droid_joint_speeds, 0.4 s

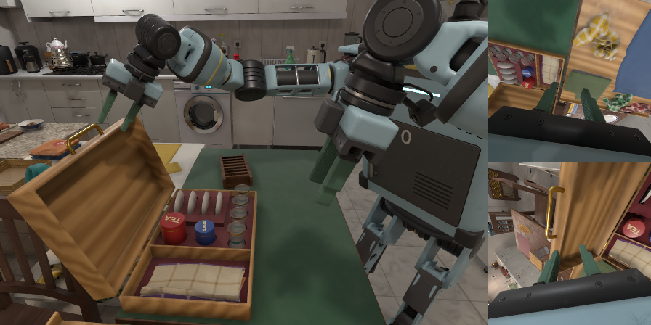R joints 101 25 -53 57 43 -89 -67, 722 -309 1190, 56 -16 -81, -82 1 -57, 38. L joints 109 32 -70 103 -92 97 -142, 487 103 1178, 25 -17 -95, 54 84 -1, 45. Torso joints 487. Base. Camera 736 342 1386, -41 -79 -46, -88 47 -1

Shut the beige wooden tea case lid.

[-0.05, 0.07, 0.09, -0.06, -0.18, 0.17, 0.45, 0.68, 0.00, 0.00, 0.00, 0.00, 0.00, 0.00, 0.00, 0.59, 0.000, 0.000, 0.000, 0.000]
